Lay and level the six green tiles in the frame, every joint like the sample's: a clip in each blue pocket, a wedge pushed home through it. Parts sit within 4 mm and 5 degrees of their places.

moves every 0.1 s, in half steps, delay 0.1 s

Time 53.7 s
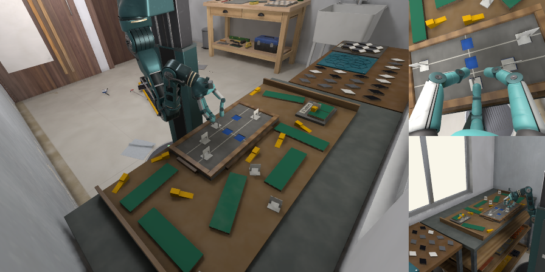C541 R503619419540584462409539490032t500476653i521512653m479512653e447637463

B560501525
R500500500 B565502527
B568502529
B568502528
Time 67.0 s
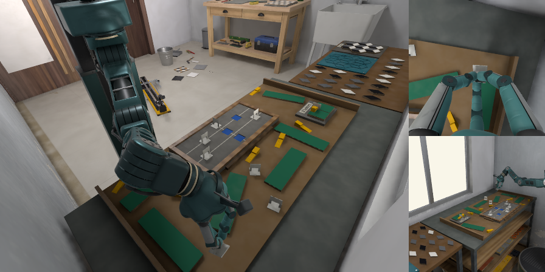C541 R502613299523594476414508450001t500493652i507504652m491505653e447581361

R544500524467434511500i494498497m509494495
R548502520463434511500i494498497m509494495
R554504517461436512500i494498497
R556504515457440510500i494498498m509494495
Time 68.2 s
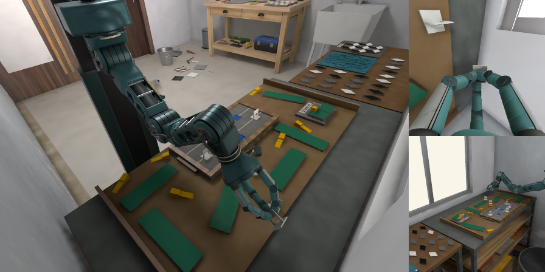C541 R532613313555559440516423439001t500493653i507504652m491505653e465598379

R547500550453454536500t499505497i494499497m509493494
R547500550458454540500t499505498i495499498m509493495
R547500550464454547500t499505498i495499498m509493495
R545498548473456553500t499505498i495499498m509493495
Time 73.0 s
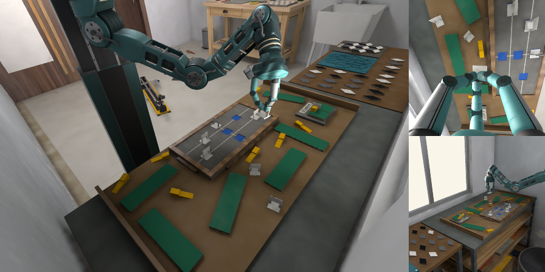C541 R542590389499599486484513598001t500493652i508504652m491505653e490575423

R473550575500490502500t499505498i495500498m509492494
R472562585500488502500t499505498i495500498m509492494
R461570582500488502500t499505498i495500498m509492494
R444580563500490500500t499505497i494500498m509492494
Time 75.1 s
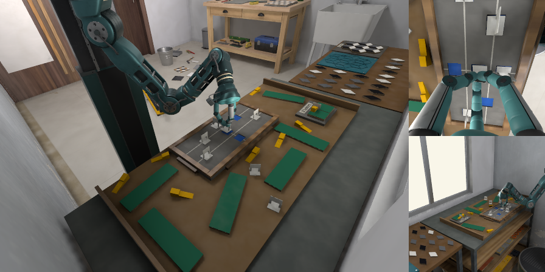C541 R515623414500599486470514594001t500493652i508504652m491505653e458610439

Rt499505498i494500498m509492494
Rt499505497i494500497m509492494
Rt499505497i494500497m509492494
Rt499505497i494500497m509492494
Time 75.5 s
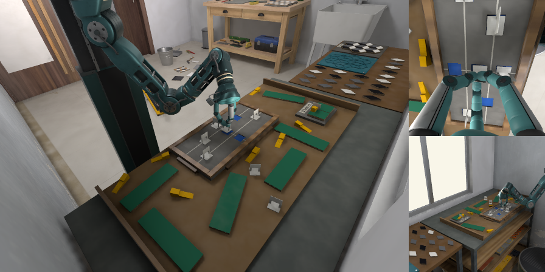C541 R515623414500599486470514594001t500493653i507504653m491505653e458610439

R498500500t499505498i494500498m509492494
Rt499505498i494500498m509492494
R500502498502502500500t499505498i494500498m509492494
R504504496506506497500t499505497i494500497m509492494
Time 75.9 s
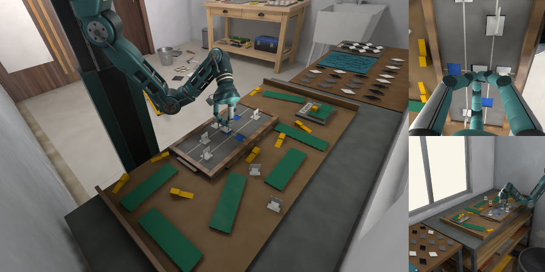C541 R515623414500599486470514595001t500493653i508504653m491505653e458610439

R506504495506506497500t499505497i494500497m509492494
R504504496i494500497m509492494
R504504498t499505498i494500498m509492494
R504506500t499505498i494500498m509492494
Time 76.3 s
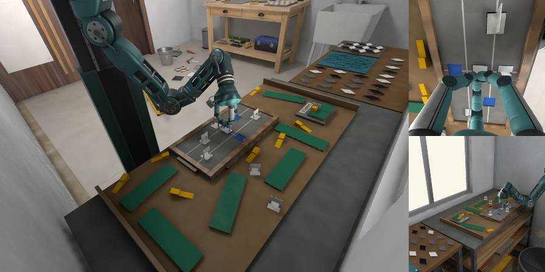C541 R516624413501599489473511596001t500493652i508504652m491505653e459610438

R506504501t499505498i494500498m509492494
R508504501i494500497m509492494
R504502500499500494500t499505497i494500497m509492494
R496504500501500486500t499505497i494500497m509492494
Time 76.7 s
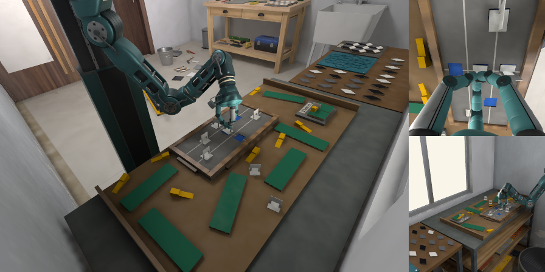C541 R517625414501599488473511596001t500493653i508504652m491505653e459610438

R490506501500500482500i494500498m509492494
R488506499500500480500t499505498i494500498m509492494
R490504499501500486500t499505498i494500498m509492494
Rt499505498i494500498m509492494
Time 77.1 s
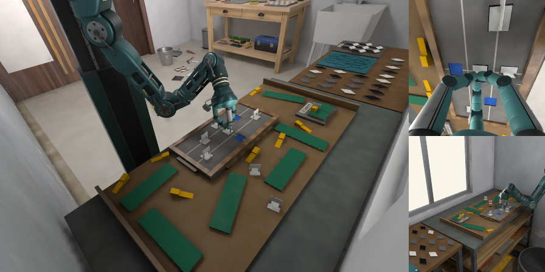C541 R515626414514598489475515596001t500493652i508504652m491505653e453613438

Rt499505498i494500498m509492494
Rt499505497i494500497m509492494
Rt499505498i495500498m508493495
Rt500502499i498500499m504497498
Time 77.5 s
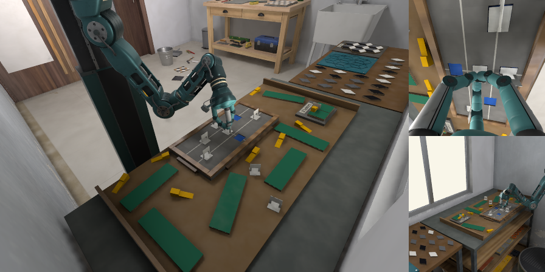C541 R515626414515598489475514596001t500493652i508504652m491505653e451614438

Rt500499500i500500501m499500500
Rt500499500i501501500
Rt500498500i502501500m499501500
Rt500498500i502501500m499501500
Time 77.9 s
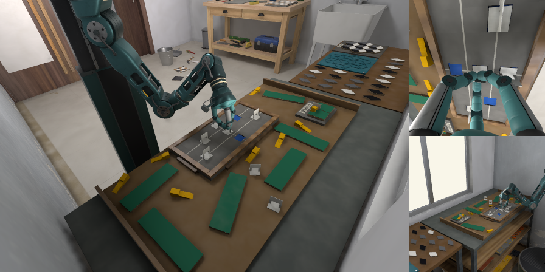C541 R515626414515598489475514596004t500491653i508505653m489506653e451614438

Rt500496500i504502500m497502500
Rt500490500i508505500m493504499
Rt500486500i511507500m489506499
Rm492504500
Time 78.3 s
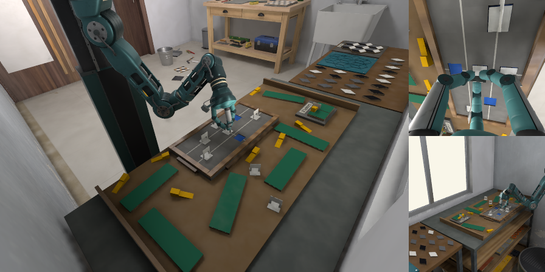C541 R515626414515598489475514596016t500484653i514508653m485509653e451614438

hold
Rm499501500
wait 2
R500498500
R500492500
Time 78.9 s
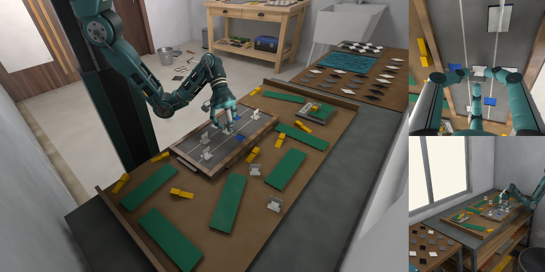C541 R515626414515598489475514596032t500476653i521512653m479512653e451614438

R500486500
R500478500
R500472500
R507470485500504500500
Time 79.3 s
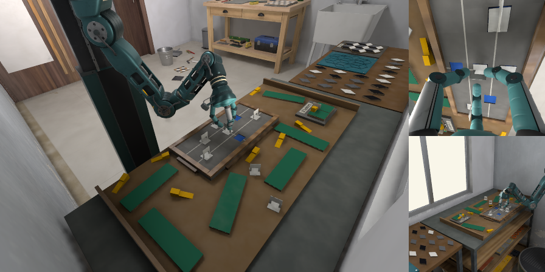C541 R515624414515598489475514596032t500475653i521512653m479512653e453613438

R515474462502508502500
R528484429507514505500
R539494398511518507500
R549500377511522509500
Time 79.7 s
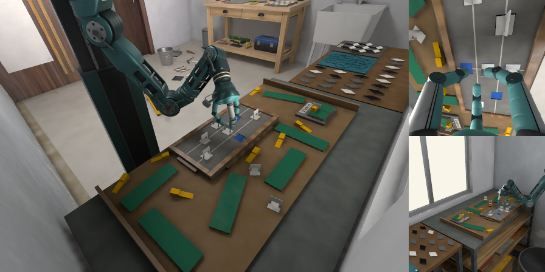C541 R518619407512599490480512597032t500476653i521512653m479512653e460609434

R552500367509526509500
R550500369509526509500
R547500377509524507500
R539502398507520505500
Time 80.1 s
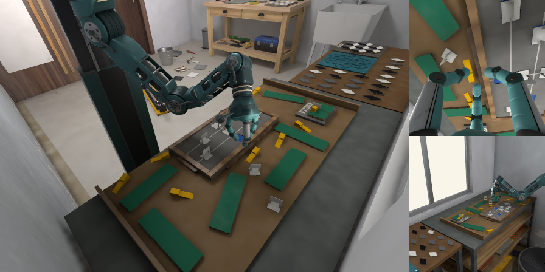C541 R528619381504600497496504600032t500475653i521512653m479512653e472597418

R531500423502516504500
R518500456500508502500
R508500483
R502500498500500500500
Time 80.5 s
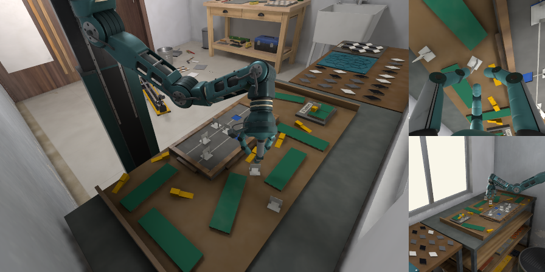C541 R534619364500600500508500600032t500475653i521512653m479512653e479584408

hold
hold
hold
hold
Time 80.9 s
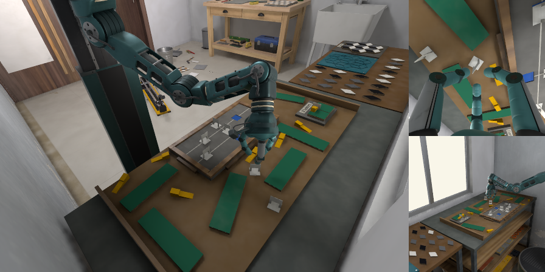C541 R534619364500600500508500600032t500475653i521512653m479512653e480583408

R500514500500502500500t500505500i496498500m504498500
R498530500500506500500t500506500i495497500m505497500
R498540500t500506500i495497500
R500538500t500506500i495497500m505497500
R500536500t500506500i495497500m505497500
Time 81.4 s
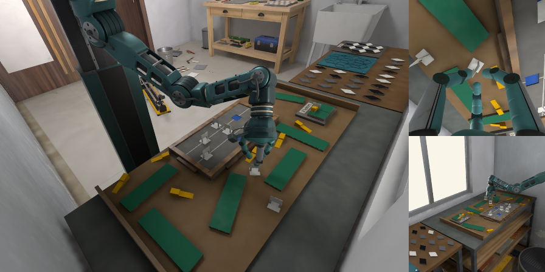C541 R534624364500600500510500599022t500481653i517510653m483510653e479584408

R500530500t500506500i495497500m505497500
R500518500t500506500i495497500m505497500
Rt500506500i495497500m505497500
Rt500506500i494497500m505497500
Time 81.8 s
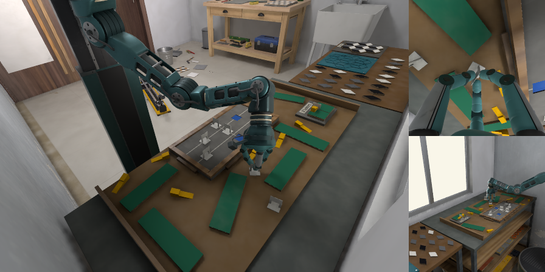C541 R534630364500600500510500599009t500488653i512507653m488507653e478586408

Rt500501499i494496499m501499499
Rt500504498i496498498m504498498
R500502500t500507496i493496495m508496495
Rt500511495i490494493m511493494
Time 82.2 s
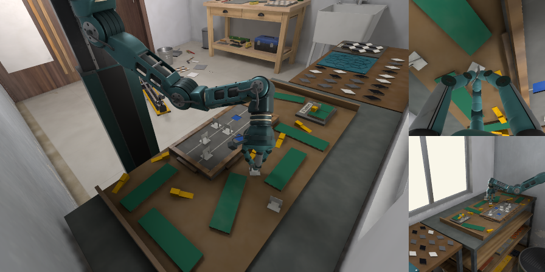C541 R534630364500600500510500599005t500489654i509505654m490506653e478586408

Rt500512494i489493493m512493493
Ri490494494m510494494
hold
R500496500t500511495i491494495m508494495
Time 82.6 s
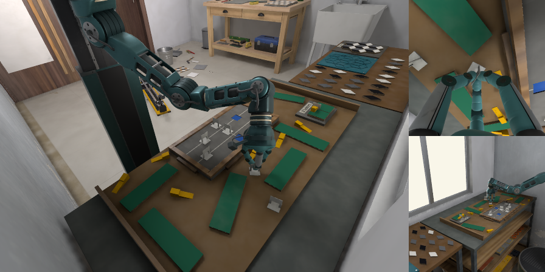C541 R534630364500600500510500599001t500491653i507504652m493504652e478586408

R500472502498494500500t500510495i492495495m507495495
R499446508496488498500i493495495m507495496
R497422530496478500500t500509496i494495496m506495497
R493418559496468500500i494495496m505495497
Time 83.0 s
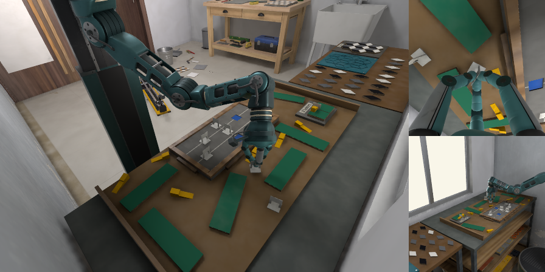C541 R534625364500600499506501600001t500490653i507504652m492504652e478586409

R491444597494462503500i495495497m505495497
R487480624494462503500i495495497m505495497
R487500638494462505500i495495497m505495497
R487502640494460505500i495495497m505495497
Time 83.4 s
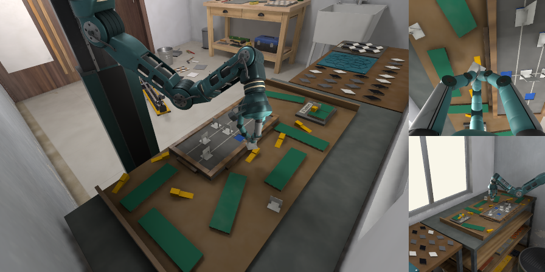C541 R532613382500600495482505598002t500490653i508504653m492504652e476592419

R487502640494460505500i495495497m505495497
R487500638496462504500i495495497m505495497
R487500638496462504500i495495497m504495497
R488504636496462504500i495495497m504495497
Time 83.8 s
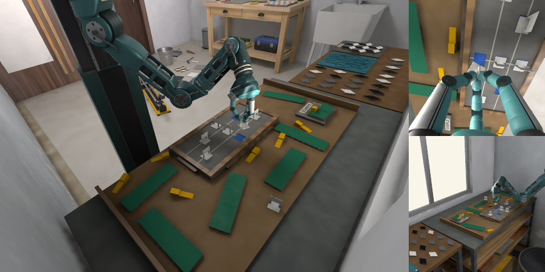C541 R530613410500600490456509589002t500490653i508504653m492504653e472600435

R489520624494464505500i496495497m504495497
R489536603496466504500i496495497m504495497
R494550563498474504500i496495497m504495497
R496552526498484502500i496495497m504495497
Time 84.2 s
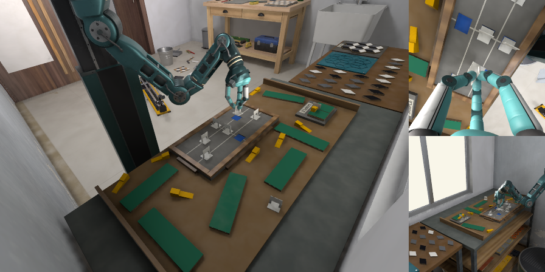C541 R527617435500599486434510574002t500490653i508504653m492504653e466604447

R500534504500492502500i496495497m504494497
R500514500i496495497m504494497
Ri496495497m504494497
R500500500i496495497m503494497
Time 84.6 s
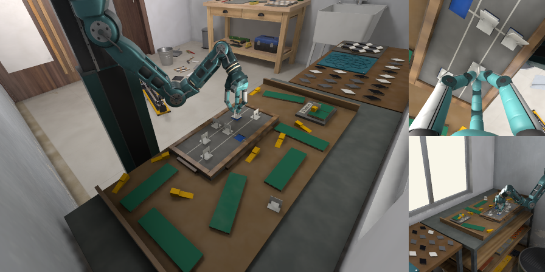C541 R527624439500599486428510569002t500490653i508504653m492504653e462607448

Ri497495497m503494497
Ri497495497m503494497
Ri497494497m503494497
Rt500509495i497494497m503495497
Ri497494497m503495497
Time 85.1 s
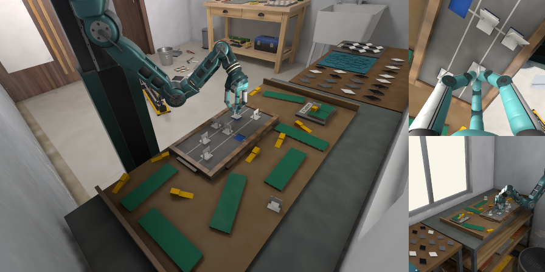C541 R527624439500599486428509569002t500490653i508505653m492505652e462607448

Ri497494497m503495497
R500500500500500498500i497494498m503494498
R500502500495500494500i497495498m503495498
R498504502491500493500i497494498m503494498
R498504504493498495500i497494497m504494497
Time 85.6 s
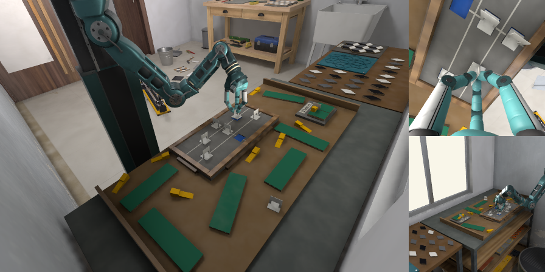C541 R527624439502599484428512568002t500491653i508505653m492505652e461607448

R500504504i497494497m504494497
R500504504500500498500i497494497m503495497
R500506504i497494497m503495497
R499504506i497494498m503495498
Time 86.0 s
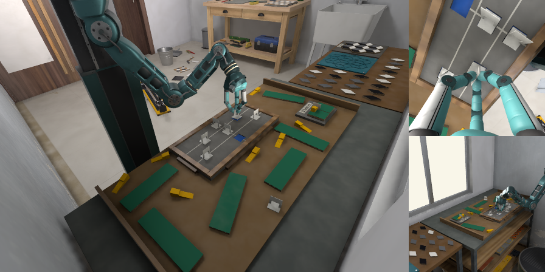C541 R527625440504598482428516568002t500491653i508504652m492505652e459609449

R499502506502500500500i497495498m503495498
R500502502508500501500i497494498m503495498
R502504496516500501500i497494497m503495497
R501506490520500500500i497494497m503495497
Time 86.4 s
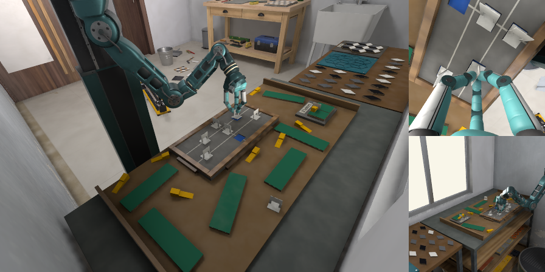C541 R527625440504599485428513568002t500490653i508504653m492505652e459609449

R499508488518500500500i497494497m503495497
R499504494512500501500i497495498m503495498
R500502498i497494497m503495498
Ri497494497m503495498
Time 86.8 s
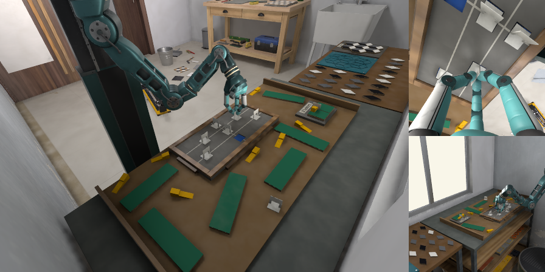C541 R527626439504600496428505570002t500490653i508504652m492505652e460609445

Ri497494498m503495498
Rt500507497i498496499m502496499
Rt500502499i499499499m501499499
Rt500499500i501500500m499500500
Rt500499500i501501500m499501500
Rt500499500i502501500m498501500
Rt500498500i503502500m497502500
Rt500494499i506503500m494503500
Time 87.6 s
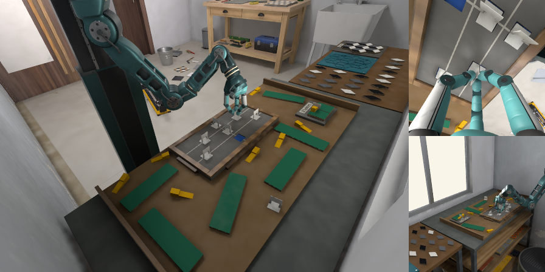C541 R527626439504600496428505569006t500488654i509505652m491505652e460609445

Rt500489499i510506500m490506500
Rt500489499i510506500m490506500
hold
hold
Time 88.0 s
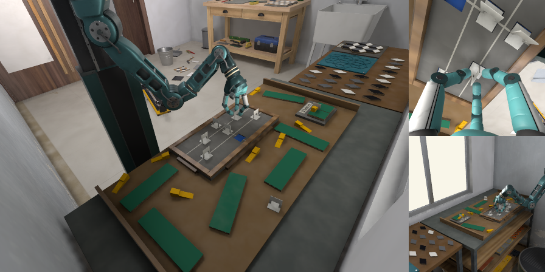C541 R527627439504600496428505569028t500477652i519511652m481511652e460609445

hold
R500498500
Rt500501500
R500496500
R500492500
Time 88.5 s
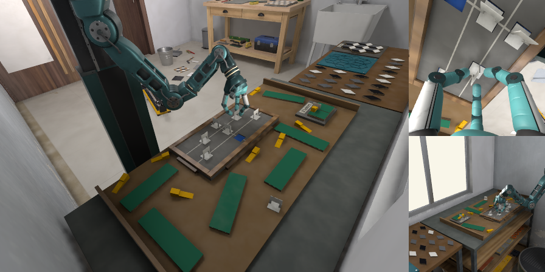C541 R527626439504600496428505569032t500475652i521512652m479512652e460609445

R500484500
R500476500
R502472496
R502472480500502500500
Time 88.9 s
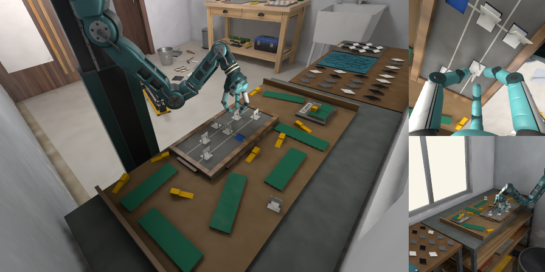C541 R527623439504600496428505569032t500476652i521512652m479512652e461608445

R506476455500504498500
R511486419500506496500
R516494388498508496500
R518500368498510496500
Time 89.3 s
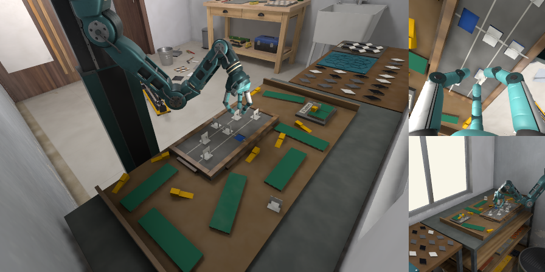C541 R529619427505600496431507572032t500476652i521512652m479512652e464606442

R517500362497512494500
R517500360497512492500
R517500360497512492500
R517500362497512494500
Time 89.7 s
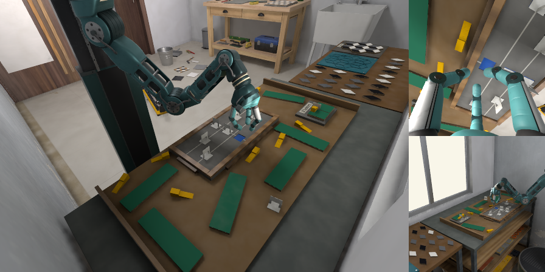C541 R532619402508600494436510576032t500476652i521512652m479512652e466604429

R517500362497512494500
R519500362497512492500
R519500360497512492500
R519500362497512494500
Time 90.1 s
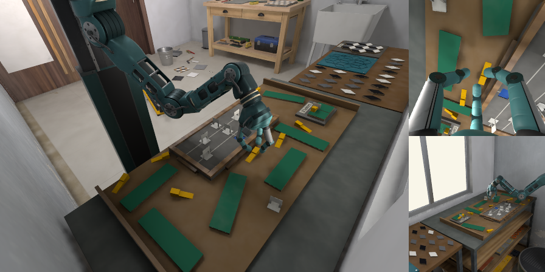C541 R537619370512599492444513582032t500476652i521512652m479512652e468599415

R519500362497510494500
R518500370497510492500
R517500380497510492500
R513498404497508494500
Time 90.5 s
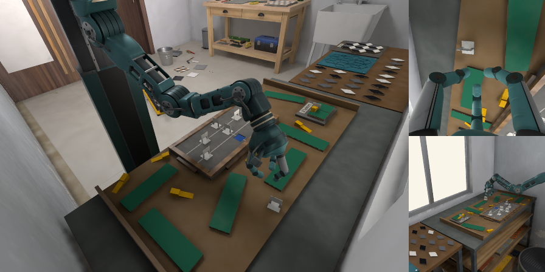C541 R540619342515598491451516586032t500476652i521512652m479512652e471588400

R510498431498506496500
R507500465
hold
R502500500500500498500
